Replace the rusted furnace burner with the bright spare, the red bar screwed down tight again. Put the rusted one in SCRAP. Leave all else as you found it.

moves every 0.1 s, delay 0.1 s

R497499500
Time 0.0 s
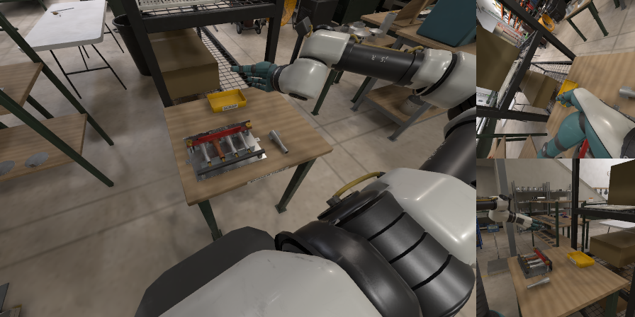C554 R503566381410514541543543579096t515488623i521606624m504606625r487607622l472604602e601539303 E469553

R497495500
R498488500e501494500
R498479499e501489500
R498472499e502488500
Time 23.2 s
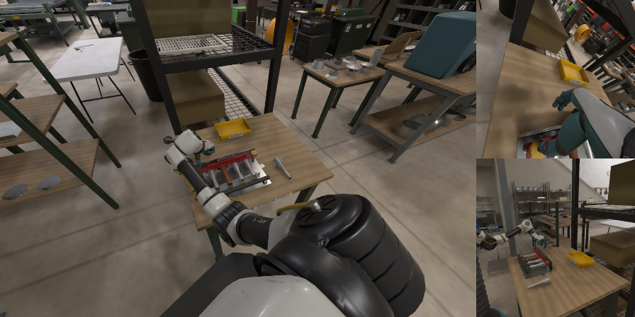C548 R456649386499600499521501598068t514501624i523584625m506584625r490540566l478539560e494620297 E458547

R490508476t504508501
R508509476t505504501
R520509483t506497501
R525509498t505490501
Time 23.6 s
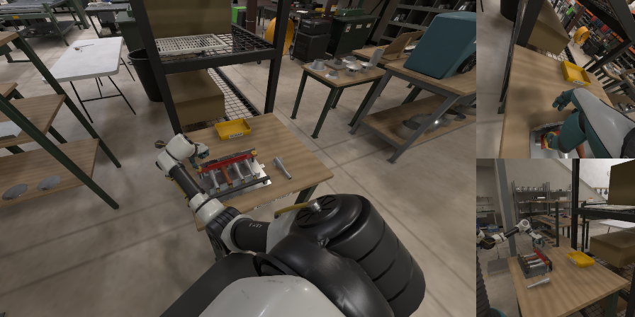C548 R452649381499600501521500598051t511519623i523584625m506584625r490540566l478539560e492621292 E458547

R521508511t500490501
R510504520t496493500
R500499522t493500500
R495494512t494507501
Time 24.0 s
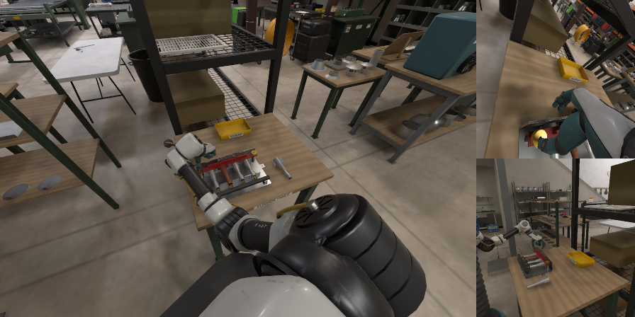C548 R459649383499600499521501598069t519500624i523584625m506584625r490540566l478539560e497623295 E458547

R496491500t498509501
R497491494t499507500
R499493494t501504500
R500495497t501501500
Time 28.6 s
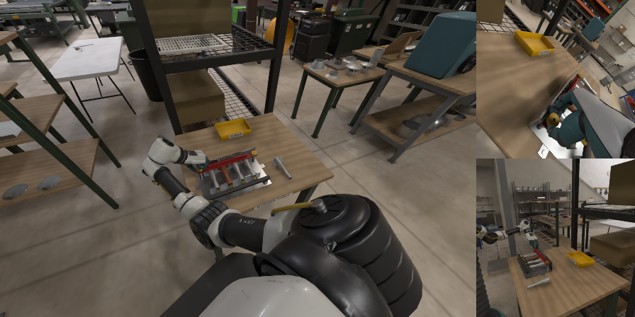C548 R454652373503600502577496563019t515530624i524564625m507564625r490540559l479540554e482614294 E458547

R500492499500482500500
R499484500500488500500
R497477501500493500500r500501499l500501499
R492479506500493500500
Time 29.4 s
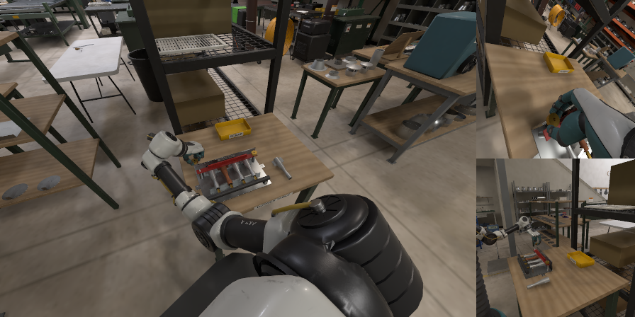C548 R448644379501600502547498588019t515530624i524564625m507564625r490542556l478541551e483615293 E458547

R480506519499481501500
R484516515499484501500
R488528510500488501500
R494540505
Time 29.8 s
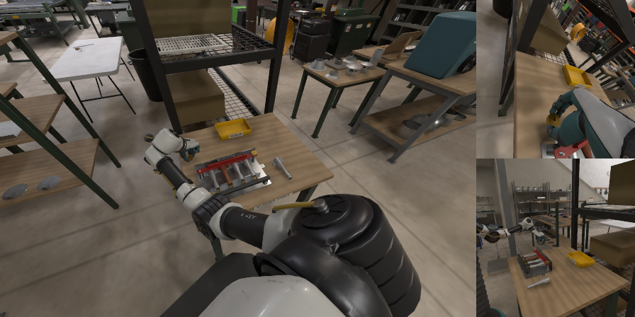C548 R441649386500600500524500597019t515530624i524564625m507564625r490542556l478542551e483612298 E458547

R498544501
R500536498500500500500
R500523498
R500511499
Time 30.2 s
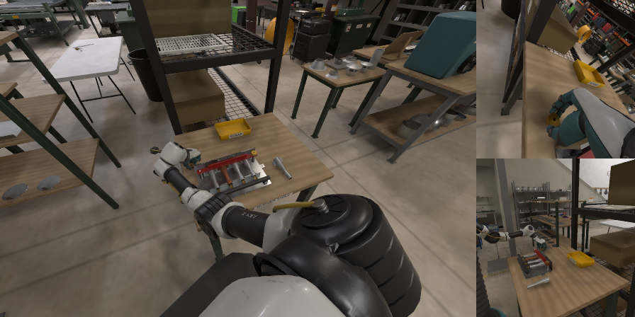C548 R440665387500600500521500598019t515530624i524564625m507564625r490542556l478542551e484612299 E458547

R500504499
hold
hold
R500499498t503518494i499491497m499491496r500501500
Rt501506498i500497499m500497499
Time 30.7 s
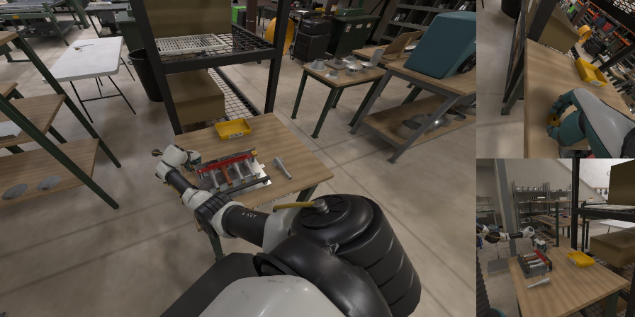C548 R440667388500600500521500598019t515530624i524564625m507564625r490542556l478542551e484612300 E458547

Rt500499500i500501500m500501500r500499500
R500496499t499497500i499503500m501504500r500499500
R500486499t500496500i499505500m500505500
R500473499t500483500i500518500m500517500r500499502l500499501
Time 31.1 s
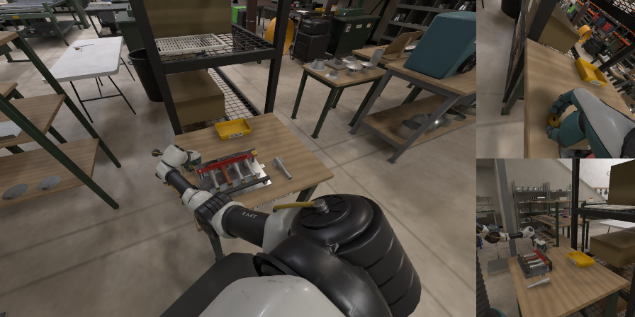C548 R440667388500600500521500598024t515527624i524567625m507567625r490542556l478542551e484612299 E458547

R500461498t500481500i500518500m500518500r500499506l501498505
R501454498t500485500i500513500m500513500
R506456500501500501500t500494500l500499503
R514464502502500501500r500500502l500500502
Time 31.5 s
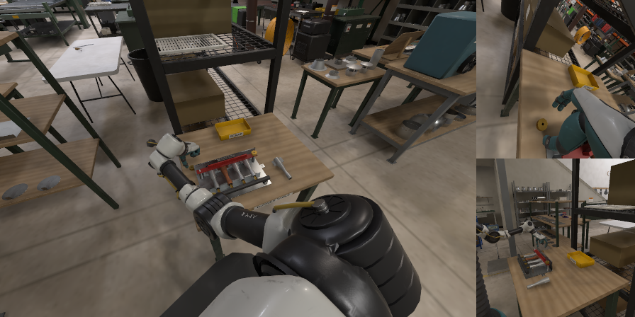C548 R440651388500600500521500598060t515510624i524584625m507584625r490541562l479539556e483612299 E458547

R528476506505500501500r500500502l500500502
R539484509507500502500r500500502
R548489511508500502500r500500502l500500502
R551490513508500503500r500500502
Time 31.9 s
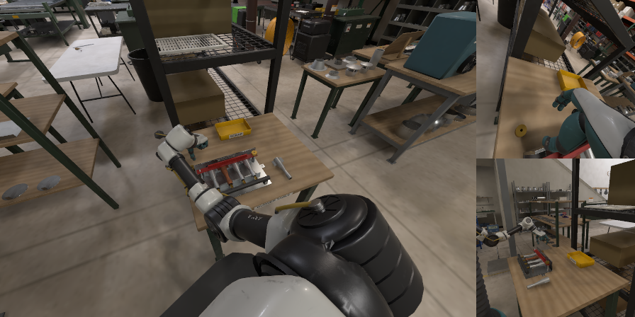C548 R452642391497600508521493598060t515509624i524584625m507584625r490541564l478539558e490617299 E458547

R554492514508500503500l501500501
R555494514507500502500l501500501
R554496513
R553498514
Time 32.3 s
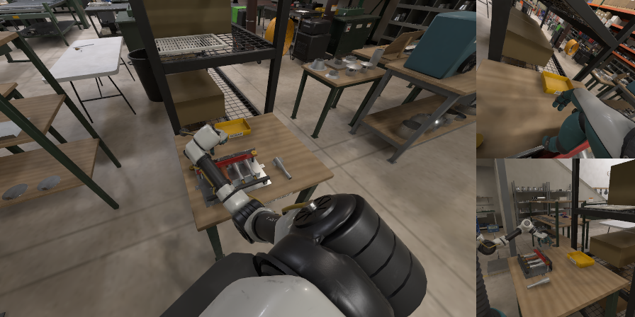C548 R474640398494598518521484596060t515509624i524584625m507584625r490541566l479539559e509624300 E458547

R553501515499500499500
R553503515497500499500
R553505515494500498500
R552507515492500497500
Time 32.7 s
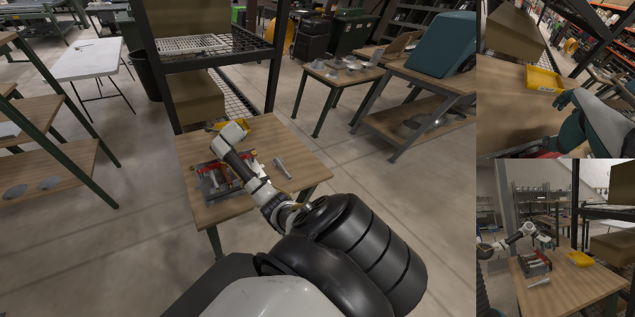C548 R495641404494599515521486597060t515509624i524584625m507584625r490541566l479539560e530623306 E458547

R550508515492500497500
R547508514492501497500
R538506511494501498500
R526503507496500498500
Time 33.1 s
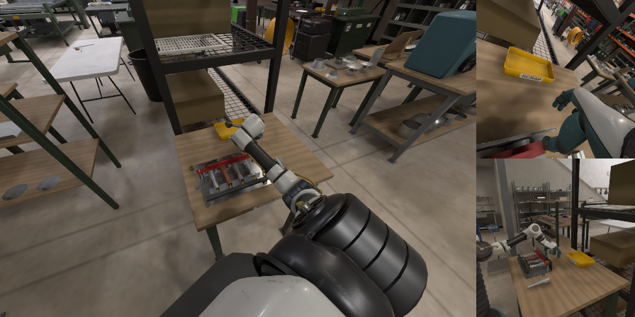C548 R515646410499600503521497598060t515509624i524584625m507584625r490541566l479539560e546616313 E458547

R514501503498500499500
R507500501499500499500
hold
hold
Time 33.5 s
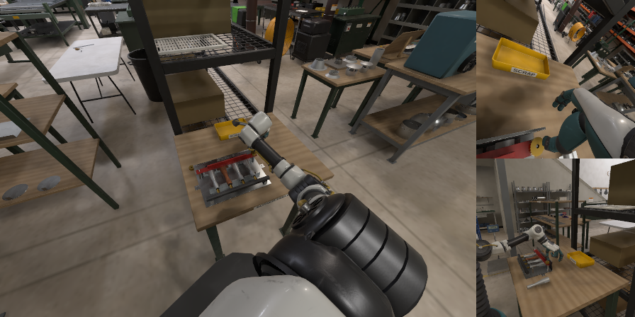C548 R521647412500600500521500598060t515509624i524584625m507584625r490541566l479539560e551612315 E458547

R499498499500500500500
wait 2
R486500495
R474502492
R476507491
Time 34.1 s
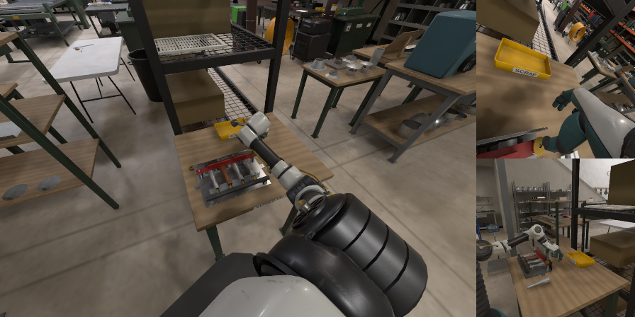C548 R518647411500600500521500598060t515509624i524584625m507584625r490541566l479539560e549613315 E458547

R488512492
R499513492
R506509490
R515504489
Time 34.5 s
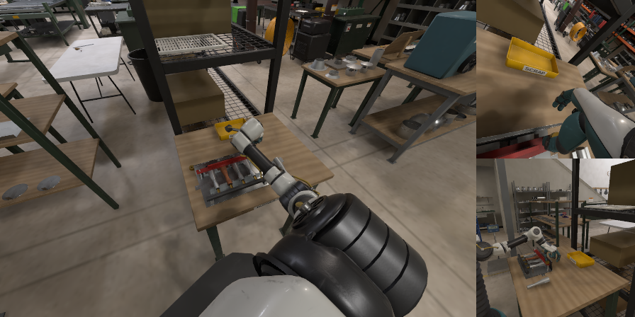C548 R514652408500600500521500598060t515509624i524584625m507584625r490541566l479539560e545617312 E458547

R522500492
R524497502
R520495512
R508493521t498505500
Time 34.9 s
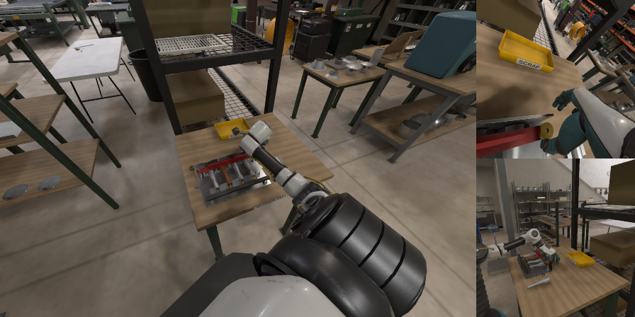C548 R522653407500600500521500598067t516503624i524584625m507584625r490541566l479539560e554615311 E458547

R494490524t499508500
R479490515t503508500
R471493500
R477501484t505501501
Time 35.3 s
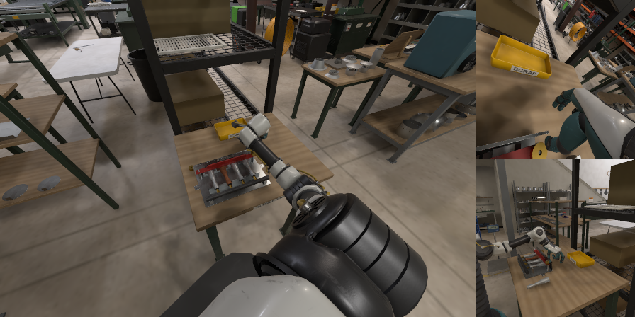C548 R519650413500600500521500598058t512511624i524584625m507584625r490541566l479539560e547613315 E458547

R491507475t502498501
R510508477t502497501
R521503486t500496500
R524498501t498498500
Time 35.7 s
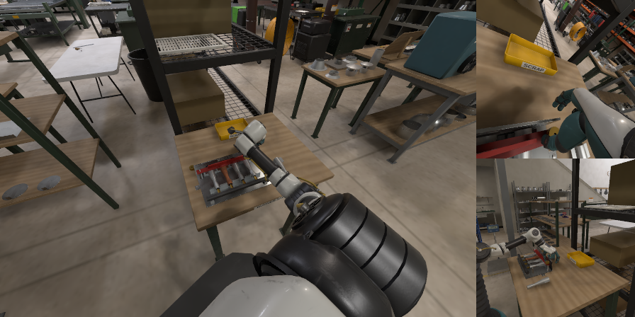C548 R518653406500600500521500598060t518509625i524584625m507584625r490541566l479539560e549617311 E458547

R520496513
R508493522t496504500
R494490524t498508500
R479489514t502509500
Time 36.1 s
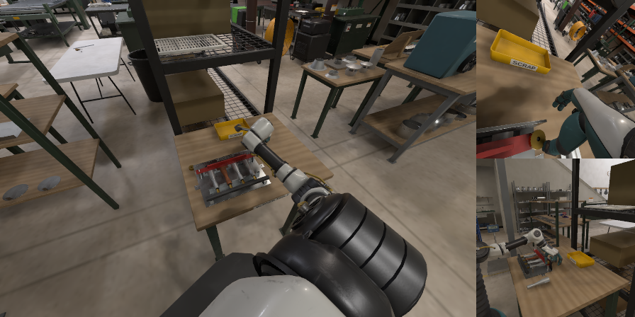C548 R523652411500600500521500598064t512505624i524584625m507584625r490541566l479539560e553614313 E458547

R471492500t504505500
R477499485t508503500
R491507476t505499500
R509508477t503497500
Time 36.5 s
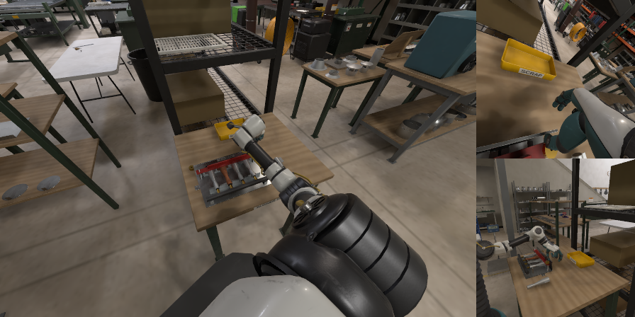C548 R515651410500600500521500598054t516515624i524584625m507584625r490541566l479539560e545615314 E458547

R521503485t500495501
R524498500t497496500
R520497513t495499500
R508493522t495503500
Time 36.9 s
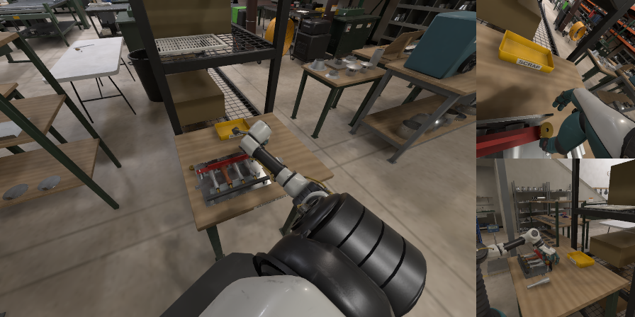C548 R522653407500600500521500598066t518503624i524584625m507584625r490541566l479539560e554615311 E458547

R495489525t496509500
R479489516t501509501
R472492501t505507501
R476500485t509504501
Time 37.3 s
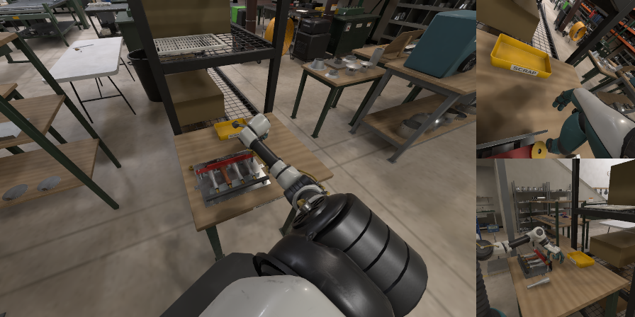C548 R519650413500600500520500598058t507512624i524584625m507584625r490541566l479539560e547613315 E458547

R490507475t507500500
R508508477t505496500
R521503486t501495500
R525498501t498496500
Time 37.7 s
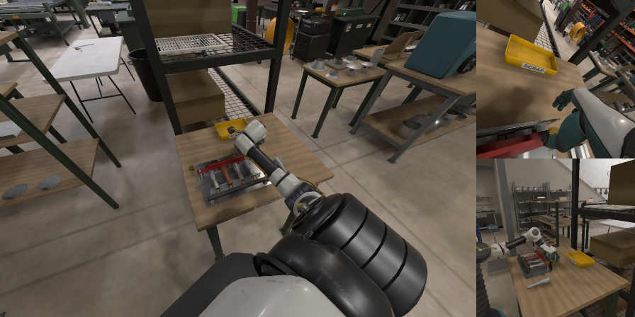C548 R517652406500600500521500598057t521512624i524584625m507584625r490541566l479539560e549617311 E458547

R521497513t494499500
R510493522t491504500
R496489525t493511500
R480488517t498513500
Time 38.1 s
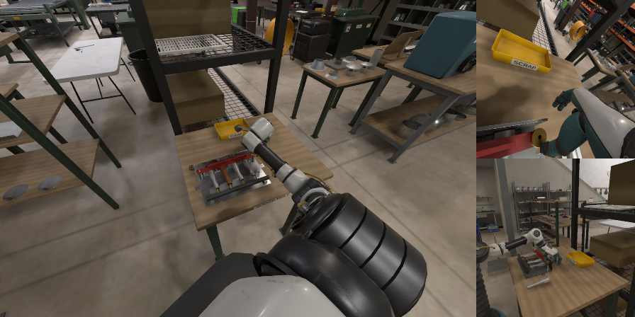C548 R523652411500600500521500598069t511500624i524584625m507584625r490541566l479539560e553614313 E458547

R471492503t504511501
R476500486t507506501
R489507475t508501501
R508508476t505497501
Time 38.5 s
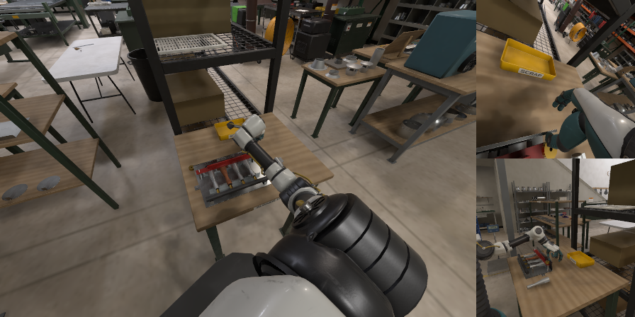C548 R515650410500600501521499598050t513520624i524584625m507584625r490541566l479539560e545615314 E458547

R521506484t503489501
R526500500t497489500
R523499513t492493500
R511495522t490501500
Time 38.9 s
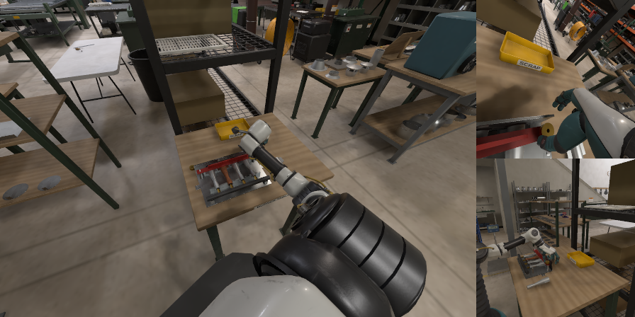C548 R522652407499600500521500598067t523502624i524584625m507584625r490541566l479539560e554615311 E458547

R497490525t491509500
R480489516t498511500
R471491502t503510500
R476500486t508506501
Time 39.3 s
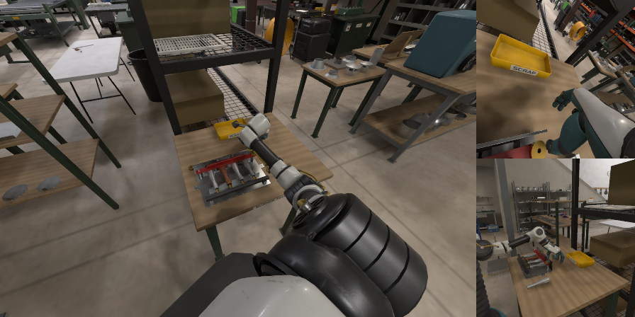C548 R519650413500600500521500598059t504511623i524584625m507584625r490541566l479539560e547613315 E458547

R489506476t511499501
R508508476t508494501
R521508483t506486502
R526507498t499482502
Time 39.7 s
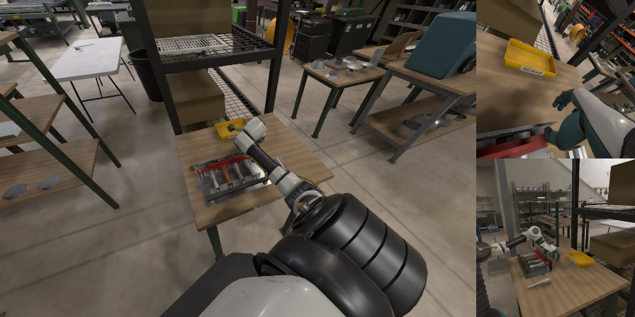C548 R517650407499600501521499598046t522523623i524584625m507584625r490541566l479539560e549616312 E458547

R523505511t492484501
R512502520t491490501
R500498522t489498501
R495493513t488506501
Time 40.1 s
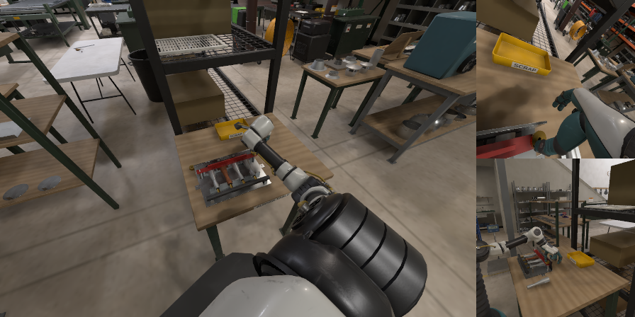C548 R522650411498600499521501598075t524495624i524584625m507584625r490541566l479539560e553613314 E458547

R496488502t487515501
R498489495t494513500
R499492495t500507500
R499495497t504503500
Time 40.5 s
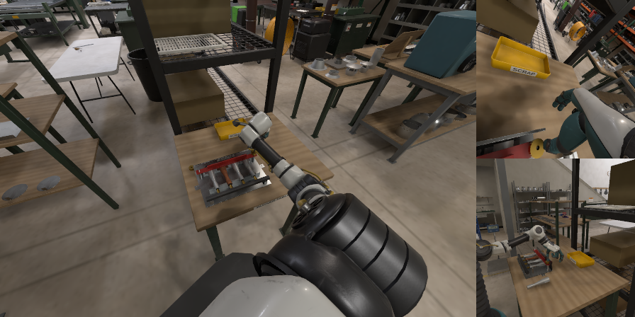C548 R521647412500600500521500598062t511507624i524584625m507584625r490541566l479539560e550612315 E458547

hold
hold
R500498499
hold
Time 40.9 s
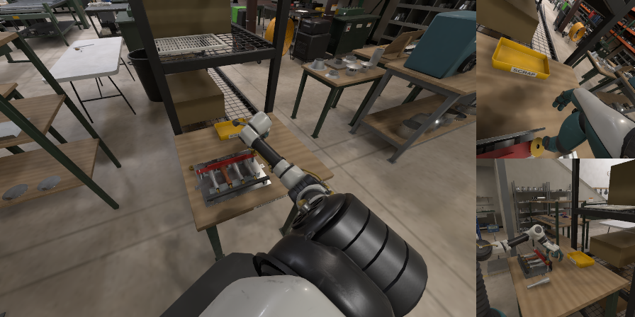C548 R521647412500600500521500598061t515509625i524584625m507584625r490541566l479539560e551612315 E458547

hold
hold
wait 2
R486499495
R474501491
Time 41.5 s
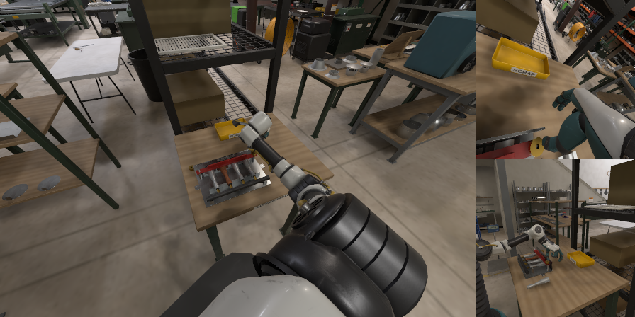C548 R521647412500600500521500598061t515509625i524584625m507584625r490541566l479539560e551612315 E458547

R476506490
R488511492
R500512492
R506510490
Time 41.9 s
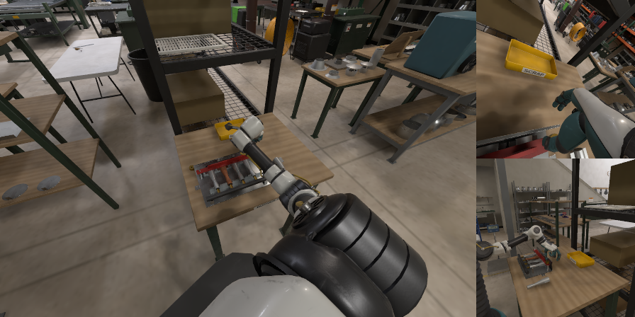C548 R514650408500600500521500598061t515509625i524584625m507584625r490541566l479539560e545616313 E458547

R515504489
R522499492
R523497501
R519496512t499503500
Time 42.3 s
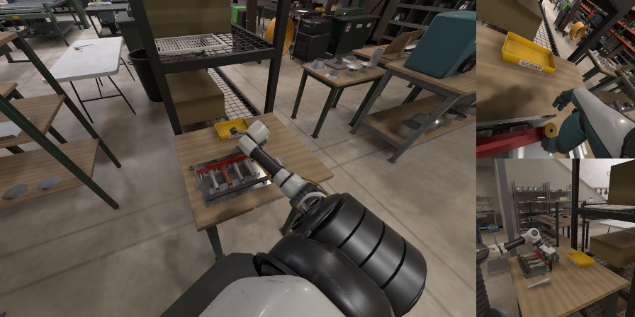C548 R520652405500600500521500598064t517506624i524584625m507584625r490541566l479539560e552616310 E458547

R508493521
R494490524t499508500
R479489515t502508500
R471491502t505507500
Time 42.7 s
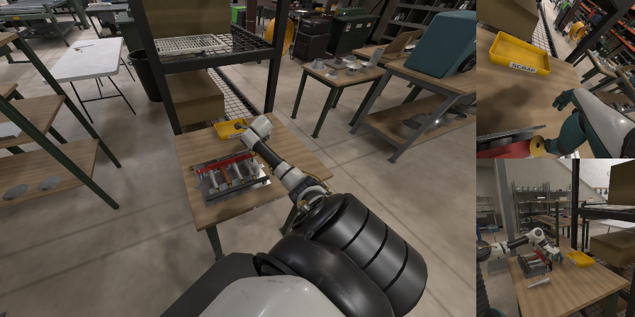C548 R522651413500600500521500598061t509508624i524584625m507584625r490541566l479539560e550613314 E458547

R477500485t508502500
R490508475500501500500t505499500
R509508477t502497500
R521503486t499495500
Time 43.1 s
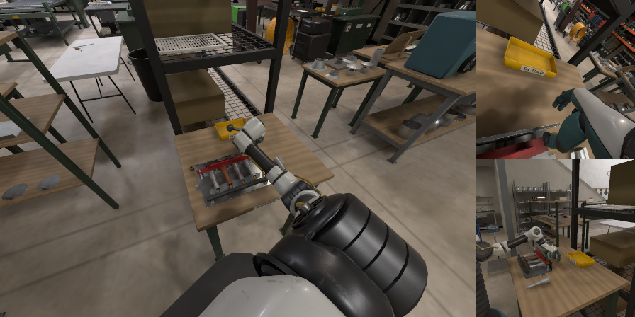C548 R516652407500600500521500598055t517514624i524584625m507584625r490541566l479539560e547616312 E458547

R524497501t497496500
R521497512t493499500
R509493522t493503500
R494490525t496507500
